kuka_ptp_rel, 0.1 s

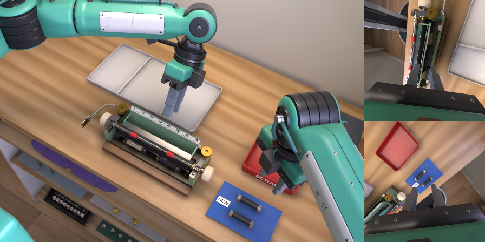R joints 127 70 -122 115 -78 88 75, 493 -391 168, -1 0 -100, -55 -84 0, 34. L joints 89 -4 -86 59 113 -105 -23, 559 -121 132, -47 0 -88, 88 0 -47, 24. Torso joints 565. Base. Camera 102 -382 812, 52 27 -81, 51 -86 5

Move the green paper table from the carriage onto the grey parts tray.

R: PTP_REL {A1 -0.69, A2 -0.64, A3 0.09, A4 -0.59, A5 0.03, A6 -0.68, A7 8.84}
